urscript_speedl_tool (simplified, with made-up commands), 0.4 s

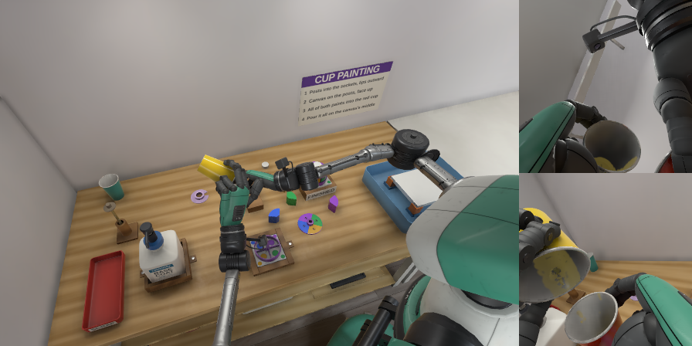R -91 632 505, -73 50 -46, -54 -1 84, 53, tips 15 11 124, 24 80 125, 6 78 125, -10 43 55, -22 42 51. L -106 521 500, -49 -15 86, -52 84 -15, 52, tips 15 -12 124, 24 -78 125, 7 -79 125, -10 -43 56, -22 -42 50. Base. Camera 848, -2 72 69, 100 3 0

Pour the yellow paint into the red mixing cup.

right: speedl(in_tool([0.000, 0.000, 0.000, 0.00, 0.00, 0.00]), a=5)
right: rq_move(154)
right: set_thumb([0.000, 0.000, 0.000])
right: set_index([0.000, 0.000, 0.000])
right: set_middle([0.000, 0.000, 0.000])
right: set_ring([0.000, 0.000, 0.000])
right: set_little([0.000, 0.000, 0.000])
left: speedl(in_tool([-0.027, 0.028, 0.033, -0.61, 0.25, -0.73]), a=5)
left: rq_move(157)
left: set_thumb([0.000, 0.000, 0.000])
left: set_index([0.000, 0.000, 0.000])
left: set_middle([0.000, 0.000, 0.000])
left: set_ring([0.000, 0.000, 0.000])
left: set_little([0.000, 0.000, 0.000])
set_base([0.000, 0.000, 0.000])
